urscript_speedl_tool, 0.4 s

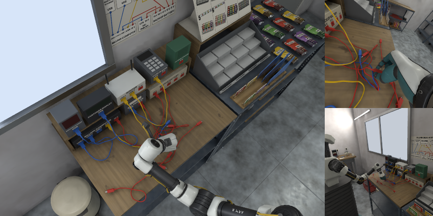R 62 1085 453, -12 94 31, 93 -1 38, 2, tips 16 35 124, 17 57 126, 7 45 62, -10 44 55, -22 41 51. Base. Camera 1967, 4 86 51, 100 -5 0

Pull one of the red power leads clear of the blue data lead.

speedl(in_tool([0.003, 0.012, -0.005, 0.19, 0.01, -0.54]), a=5)
rq_move(255)
set_thumb([0.000, 0.000, 0.000])
set_index([0.000, 0.000, 0.000])
set_middle([0.000, 0.000, 0.000])
set_ring([0.000, 0.000, 0.000])
set_little([0.000, 0.000, 0.000])
set_base([0.000, 0.000, 0.000])
